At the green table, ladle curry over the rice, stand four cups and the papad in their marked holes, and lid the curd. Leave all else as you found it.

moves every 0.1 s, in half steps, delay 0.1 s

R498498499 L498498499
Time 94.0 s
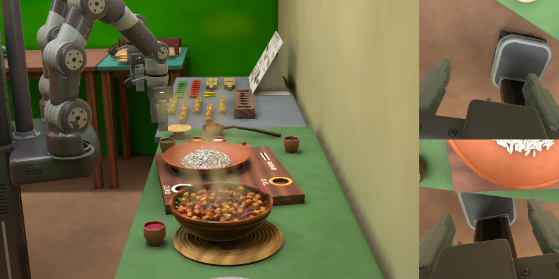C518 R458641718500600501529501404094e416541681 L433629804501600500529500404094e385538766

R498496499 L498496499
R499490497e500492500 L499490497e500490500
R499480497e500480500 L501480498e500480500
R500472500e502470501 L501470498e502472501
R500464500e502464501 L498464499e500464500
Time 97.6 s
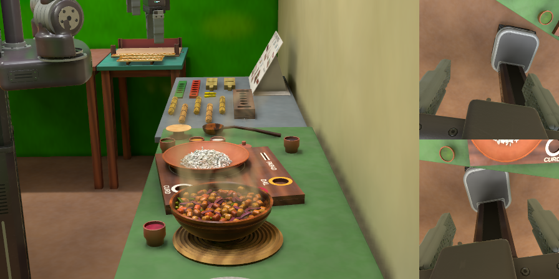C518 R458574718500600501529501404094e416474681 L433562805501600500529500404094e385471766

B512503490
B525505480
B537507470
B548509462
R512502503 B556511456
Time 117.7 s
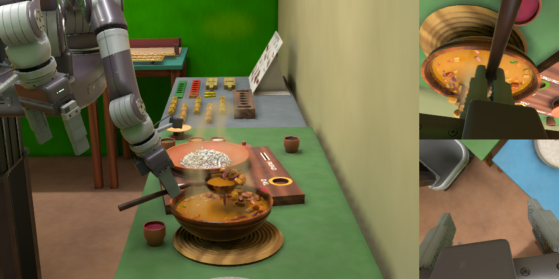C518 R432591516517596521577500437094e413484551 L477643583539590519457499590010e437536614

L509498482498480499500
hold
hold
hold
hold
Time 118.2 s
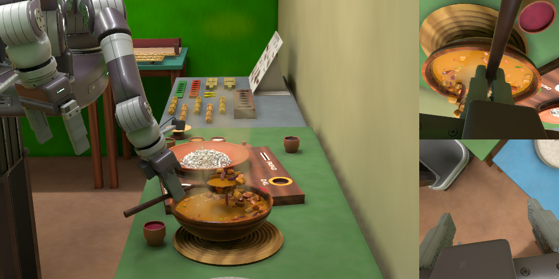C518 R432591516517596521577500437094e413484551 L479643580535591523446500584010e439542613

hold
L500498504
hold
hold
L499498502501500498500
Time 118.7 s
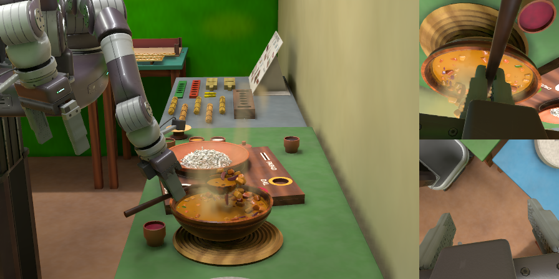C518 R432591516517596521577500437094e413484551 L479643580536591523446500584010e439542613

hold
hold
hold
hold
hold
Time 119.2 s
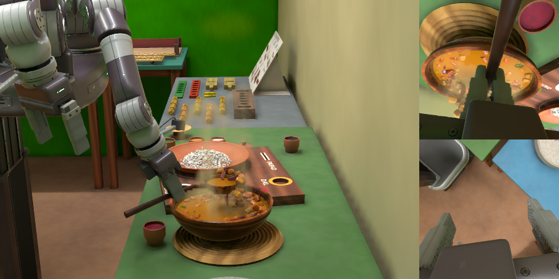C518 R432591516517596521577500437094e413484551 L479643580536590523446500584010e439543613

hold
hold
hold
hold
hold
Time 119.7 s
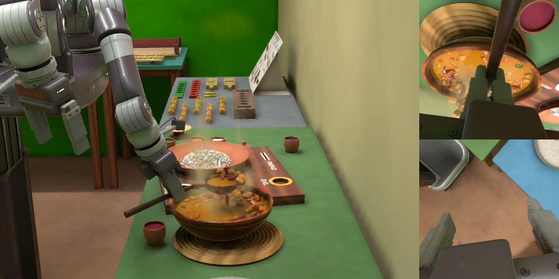C518 R432591516517596521577500437094e413484551 L479643580536590523446500584010e439543613

hold
hold
hold
hold
hold
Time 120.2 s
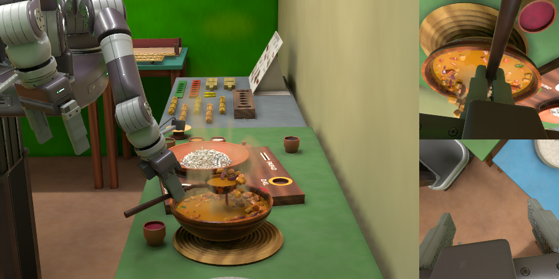C518 R432591516517596521577500437094e413484551 L479643580536590523446500584010e439543613

hold
hold
hold
hold
hold
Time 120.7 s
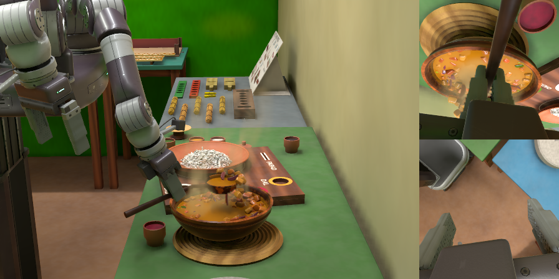C518 R432591516517596521577500437094e413484551 L479643580536590523446500584010e439543613

hold
hold
hold
hold
hold
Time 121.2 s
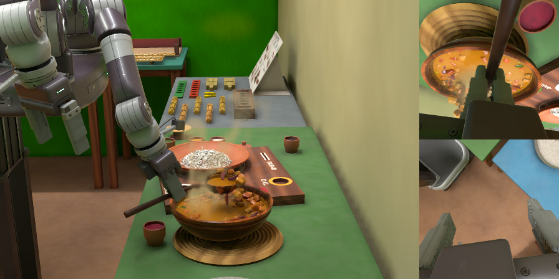C518 R432591516517596521577500437094e413484551 L479643580536590523446500584010e439543613

L501498509500496500500
L501498518500492500500
L504498528501488498500
L505496535501486498500
L506496543501482498500
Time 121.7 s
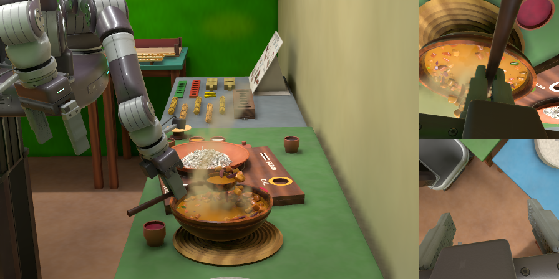C518 R432591516517596521577500437094e413484551 L480643584534590526441500580010e439542614

L509496553501478498500
L510498565501472498500
L515498571500470500500
L517498576500468500500
L518498578503468499500
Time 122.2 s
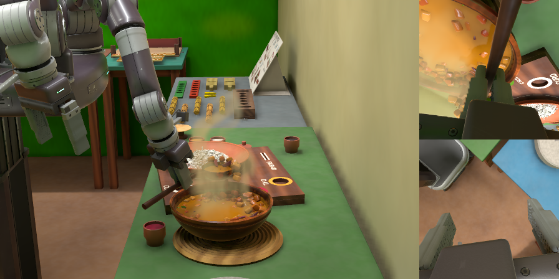C518 R432591516517596521577500437094e413484551 L483643599527591532423500564010e445537618

L519496581503468499500
L519496581501470498500
L523498583501468498500
L525500583503468499500
L528502585502466501500
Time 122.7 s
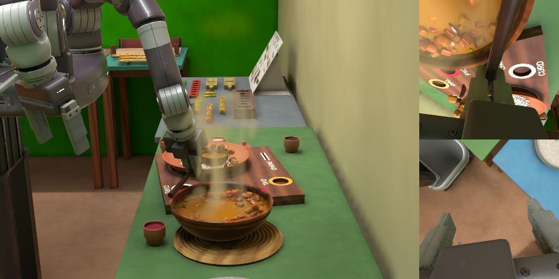C518 R432591516517596521577500437094e413484551 L489643621517591539408501538010e454532626

L530504586500466500500
L531504588501468498500
L530502590503466499500
L530502592503466499500
L531502594501466498500
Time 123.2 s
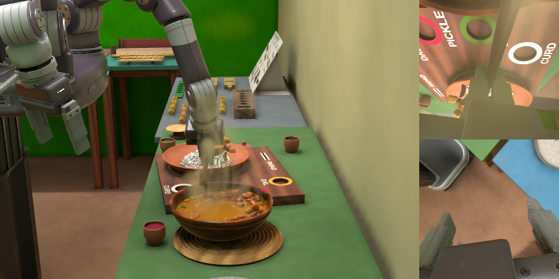C518 R432591517517596521577500437094e413484551 L497644644503591542400500507010e466532639

L531502594501468498500
L532500593501468498500
L526496580496472494500
L521492565491478490500
L514484545484486485500
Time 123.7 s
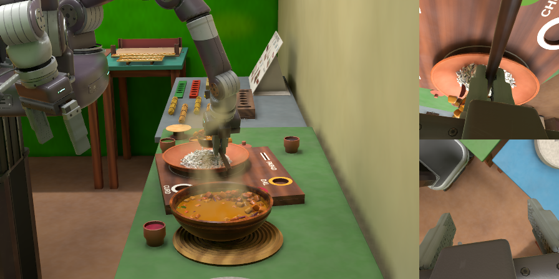C518 R432591517517596521577500437094e413484551 L505645667494592538402502479010e476532656

L507476526480490481500
L501472513475494477500
L498470510473494476500
L497470512475496477500
L495470513475496477500
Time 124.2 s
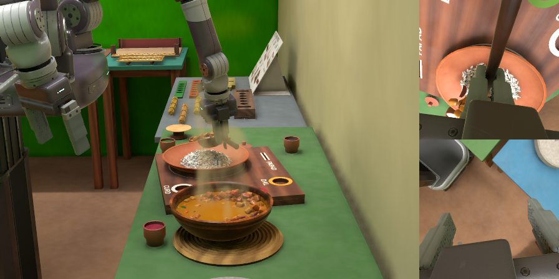C518 R432591516517596521577500437094e413484551 L507639673511598517406516469010e473520668

L492470514473496476500
L490470515473496476500
L487472516473496476500
L486472518474496474500
L484472519474496474500
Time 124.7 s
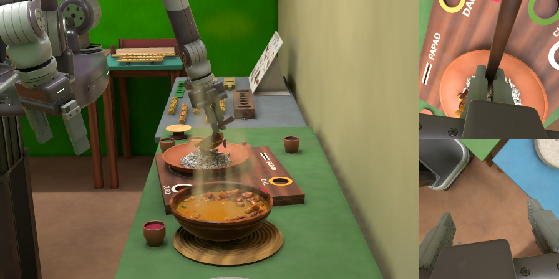C518 R432591517517596521577500437094e413484551 L505631676533594493412528461010e458514680

L481474520474496474500e444500538
L481476520474494474500e463500537
Re500500500 L482476523474494474500e484496539
Re500502500 L482476523474496472500e499500545
Re499504502 L480478522474496472500e508508551
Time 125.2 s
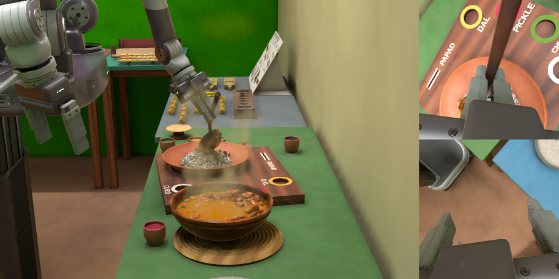C518 R432591516517596521577500437094e413484551 L500624681556579474423538449010e445514691

L479482524474496472500e509520558
Re500502500 L477484525474496472500e512528565
L475486524474496472500e509538573
L476488523474496472500e503548577
L474490522475496471500e493558575
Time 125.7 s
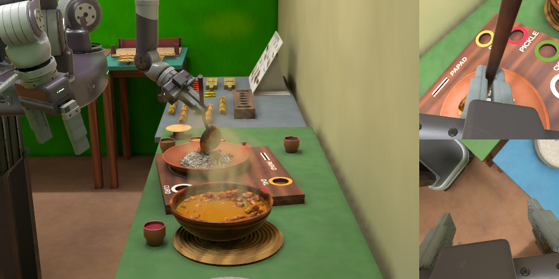C518 R432591517517596521577500437094e413484551 L494620688575554461436544437010e447519707

Re501498498 L473494524475496471500
L473496524475496471500
Re502496494 L473498524475496471500e473578567
L471502523475496471500
L471502523475496471500
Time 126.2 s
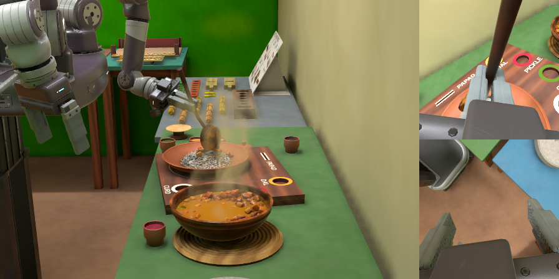C518 R432591517517596521577500437094e413484551 L487618694587522455450544425010e442536725

L472504521477496471500
L473508519477496471500
L473510519478496469500
L473512519478496469500
L475514520477494471500
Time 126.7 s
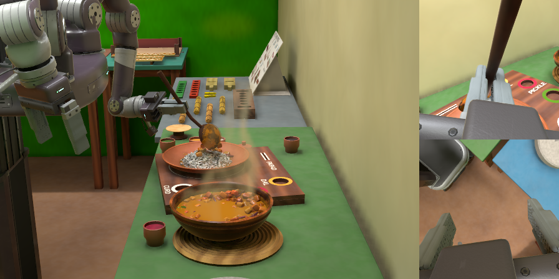C518 R432591517517596521577500437094e413484551 L479620699589487457465539415010e432558734

L476516516478494474500
L485510509485496483500
hold
hold
hold
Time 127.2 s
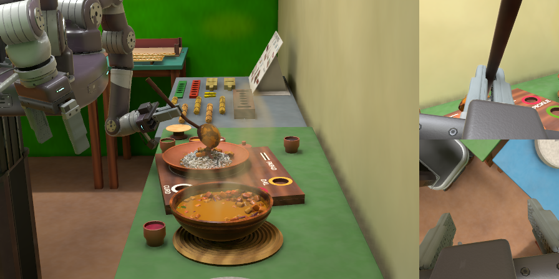C518 R432590517517596521577500437094e413484551 L475623702587468463473533409010e428574734

hold
hold
L500500500499502497500
hold
L500498500500500500500
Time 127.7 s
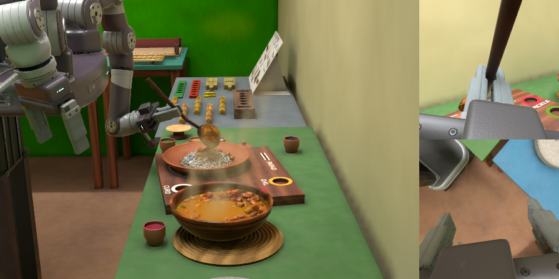C518 R432591517517596521577500437094e413484551 L475623702587467462472533410010e428574733

hold
hold
hold
hold
hold
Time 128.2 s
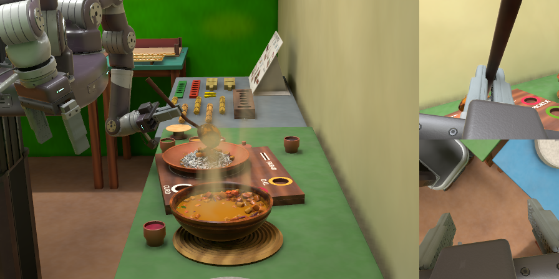C518 R432591517517596521577500437094e413484551 L475623702587468462473533410010e428574734

hold
hold
hold
hold
hold
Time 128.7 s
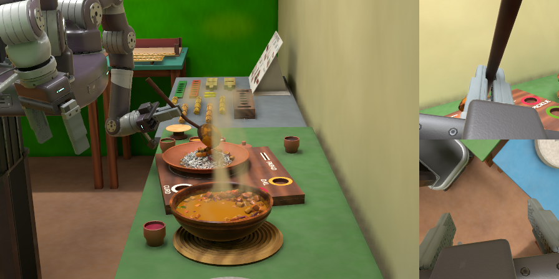C518 R432591517517596521577500437094e413484551 L475623702587468462473533410010e428574734

hold
hold
hold
hold
hold
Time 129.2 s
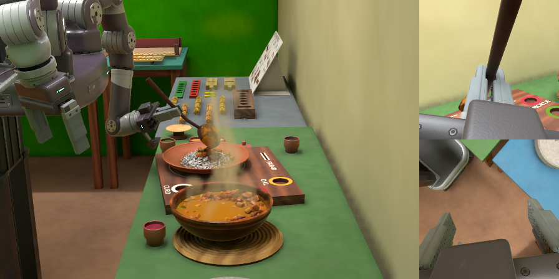C518 R432591517517596521577500437094e413484551 L475623702587468462473533410010e428574734

hold
hold
hold
hold
hold
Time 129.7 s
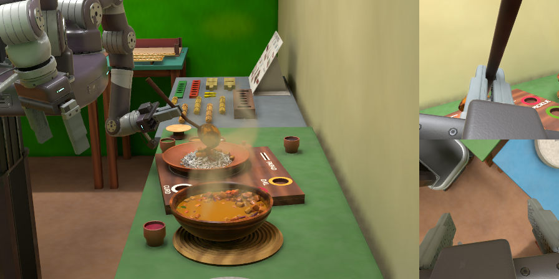C518 R432591517517596521577500437094e413484551 L475623702587468462473533410010e428574734

hold
hold
hold
hold
hold
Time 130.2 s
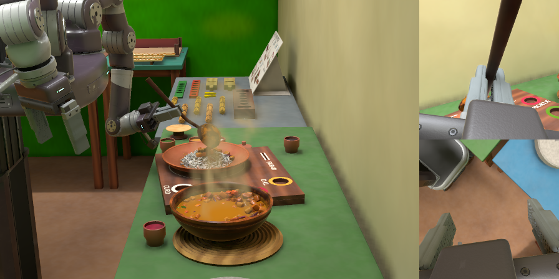C518 R432591517517596521577500437094e413484551 L475623702587468462473533410010e428574734

hold
hold
hold
hold
hold
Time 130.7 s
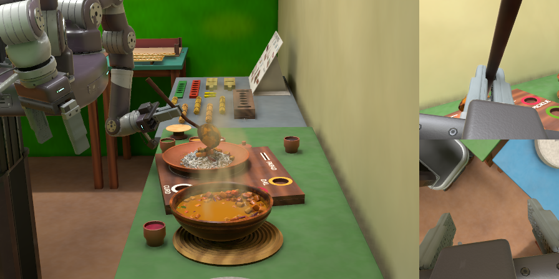C518 R432591517517596521577500437094e413484551 L475623702587468462473533410010e428574734

hold
hold
hold
hold
hold
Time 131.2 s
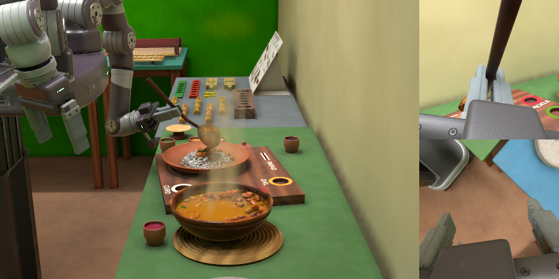C518 R432591517517596521577500437094e413484551 L475623702587468462473533410010e428574734

L511492494508502512500
L521484485518504525500
L525480480523506529500
L526482478525506529500
L528486479524506531500
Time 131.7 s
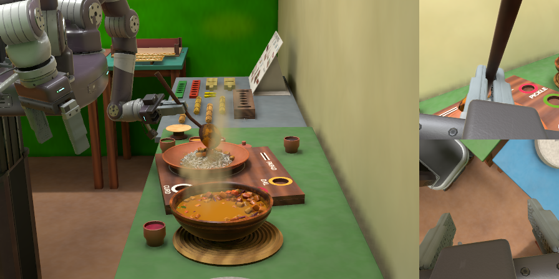C518 R432591517517596521577500437094e413484551 L480620699590488457464538415010e431562734

L526488478524504531500
L526488478525504529500
L526490478525504529500
L527494476523506529500
L527498476523506529500
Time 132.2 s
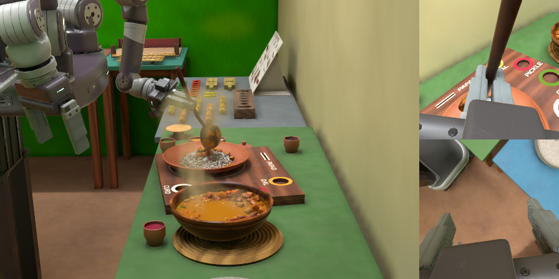C518 R432591517517596521577500437094e413484551 L488617693586524455449544426010e441537727

L526500478525504529500
L526500478525504529500
L524502477525504529500
L524506477527504530500
L522508477527506528500
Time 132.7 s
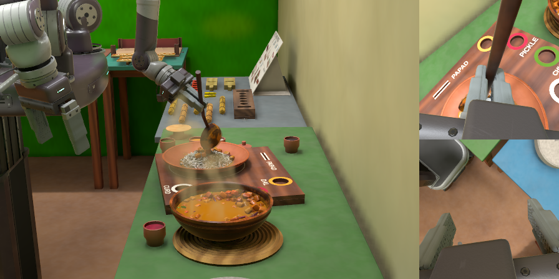C518 R432591517517596521577500437094e413484551 L495618687573556461435543438010e449518710

L521510476526506528500
L519512475526506528500
L516512472526506528500
L514514467526508526500
L509516461526510526500
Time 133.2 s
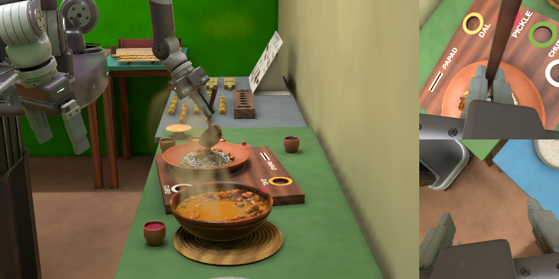C518 R432591517517596521577500437094e413484551 L500621679554580474421537451010e453508693

L504516458526512526500
L501516455526514526500
L496518451524516525500
L493518448524516525500
L489518446524518525500
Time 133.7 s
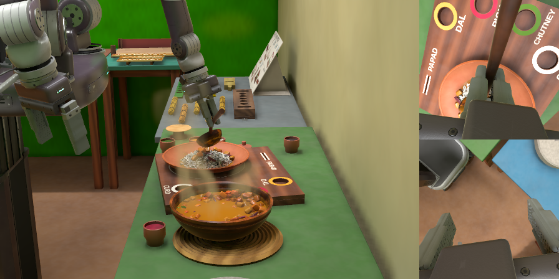C518 R432591517517596521577500437094e413484551 L501626666530595490408526470010e458507678

L489518446524518525500
Re500502500 L487518447523518524500e550510425
L483518446521518523500
L481514440518520520500
L475512434515524517500
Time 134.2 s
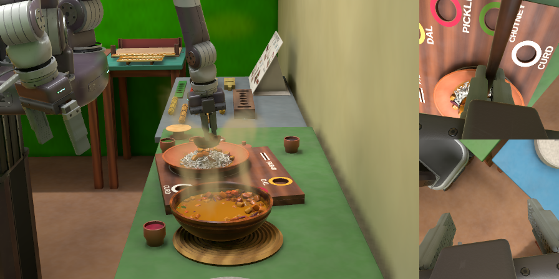C518 R432591516517596521577500437094e413484551 L498632651508599509401509490010e469509659

L470506425511528511500
L468500418506532507500
L465496410502536505500
L461496409498538504500
L461494409495536502500
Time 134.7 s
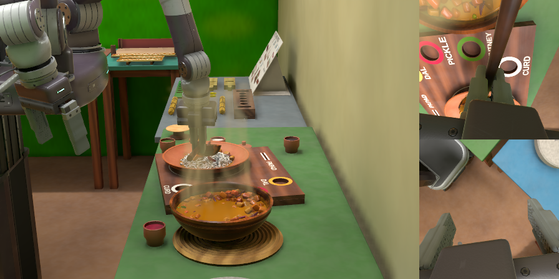C518 R432591516517596521577500437094e413484551 L490633629503599516402500519010e464514642

L461492411495538502500
L464492412496538500500
L464492414496538500500
L467494417493538501500
L470494419492538503500
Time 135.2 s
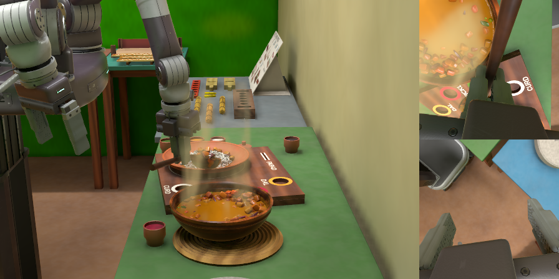C518 R432591516517596521577500437094e413484551 L480631605507599512414500551010e453516629

L474496427491536507500
L480496433487532512500
L484496438485528516500
L489498442482526518500
L495500448481526520500
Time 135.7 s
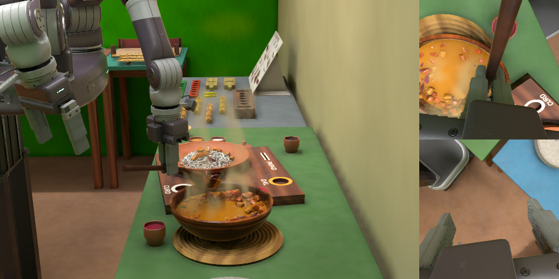C518 R432591516517596521577500437094e413484551 L474631586499600501434499575010e449520623

L501504455481522520500
L506514470486516514500
L512524487491508505500
L514532502496504498500
L516536509502500496500
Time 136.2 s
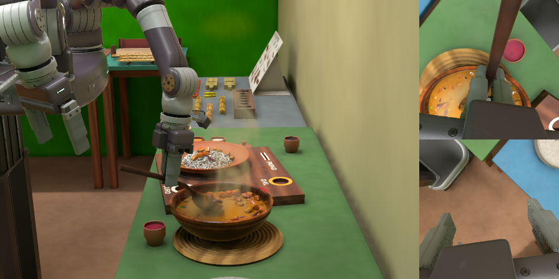C518 R432591516517596521577500437094e413484551 L475635577487599491446500584010e453528622

L515536510504500491500
L513534512506500490500
L511532511507500488500
L510528508508500486500
L502524505508500486500
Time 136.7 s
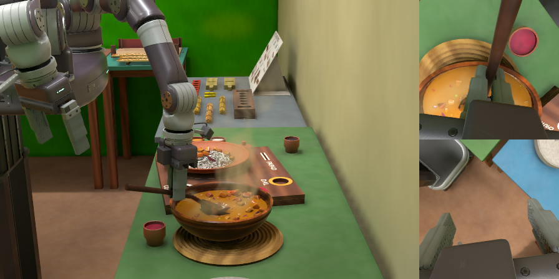C518 R432591516517596521577500437094e413484551 L478644579496600497446500584010e454536621

L496516500508500486500
L490506498510500485500
L488498497512500481500
L493492497513500477500
L496488498514500476500
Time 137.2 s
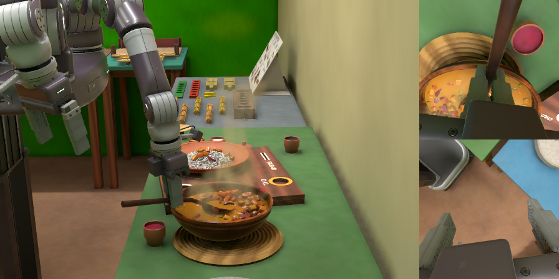C518 R432591516517596521577500437094e413484551 L477647579511599507446500584010e448539617

L499486502514500476500
L502484505513500477500
L505484509513502477500
L506484511510506480500
L503490508507506488500
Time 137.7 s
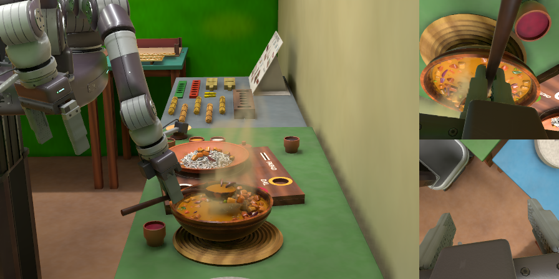C518 R432591516517596521577500437094e413484551 L478644580531593519447500585010e440540613

L500494504
hold
hold
L494496515502510496500
L491494527502522494500
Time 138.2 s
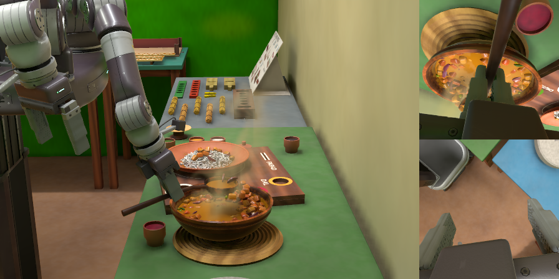C518 R432591516517596521577500437094e413484551 L478643580535591520449500586010e439540612

L488494536502532494500
L486496540501536498500
L486498540502538501500
L490498535502532501500
L498498510503506499500
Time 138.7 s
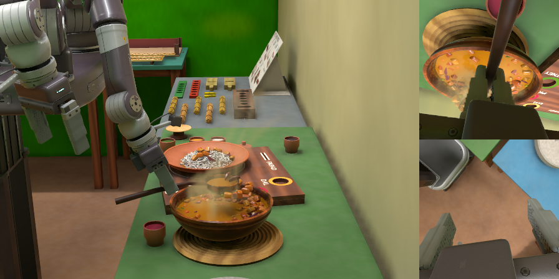C518 R432591517517596521577500437094e413484551 L475643589542590509478500598010e437531615

L505498483501476498500
L510498465501464498500
L511498463498464499500
L514498465498464499500
L516498470498466499500
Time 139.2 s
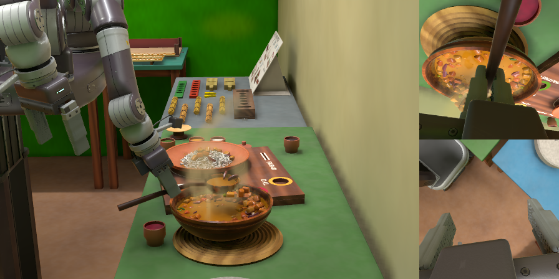C518 R432591516517596521577500437094e413484551 L477642583539590519457500590010e437535613

L509498482498480499500
hold
hold
hold
hold
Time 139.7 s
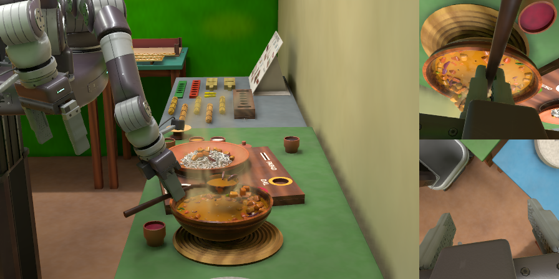C518 R432591516517596521577500437094e413484551 L479642580536590522446501584010e439541612

hold
L502498512501496498500
L503498520501492498500
L504498528500488500500
L505498535500484500500
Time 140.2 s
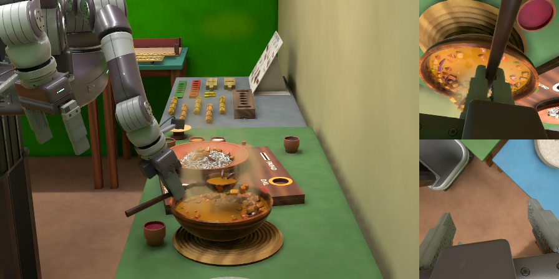C518 R432591516517596521577500437094e413484551 L479642582536590524443501582010e439540612

L507498546502480501500
L509498553503478499500
L511498563501474498500
L515498571501470498500
L517496576500468500500
